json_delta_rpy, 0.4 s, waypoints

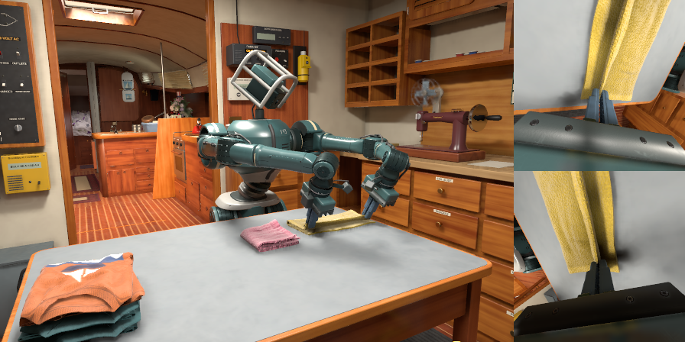R 501 -56 832, -43 5 -90, 90 1 -43, 4. L 503 163 831, -44 -9 -89, -89 -4 45, 4. Base. Camera 1382 -636 1165, -90 41 -16, 42 91 -2

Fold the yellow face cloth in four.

{"right": {"position": {"x": 1.0, "y": -0.3, "z": -5.7}, "rotation": {"roll": 0.1, "pitch": 1.0, "yaw": 0.0}, "grip": 0.00}, "left": {"position": {"x": 0.2, "y": 1.0, "z": -5.0}, "rotation": {"roll": 0.1, "pitch": 0.5, "yaw": 0.0}, "grip": 0.05}, "base": {"forward": 0.1, "left": -0.2, "turn_left": 0.0}}
